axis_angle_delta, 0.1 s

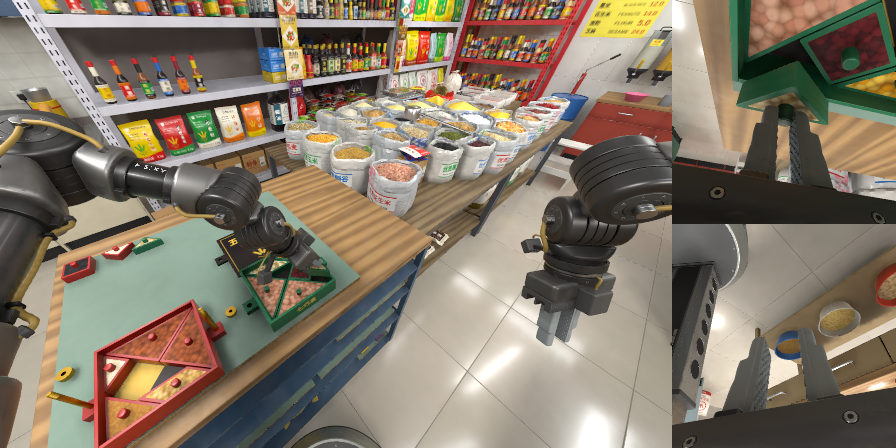R 301 -379 170, -40 -8 -91, 18 -98 0, 24. L 513 55 113, 34 -41 -85, 77 64 0, 11. Base. Camera 134 0 572, 75 0 -66, 0 -100 0

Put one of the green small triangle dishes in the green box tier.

right position: 0.0 0.0 0.0; rotation: -0.89 0.35 0.28 0.1
left position: 0.0 0.0 -0.9; gripper: 0.0
base: 0.0 0.0 0.0
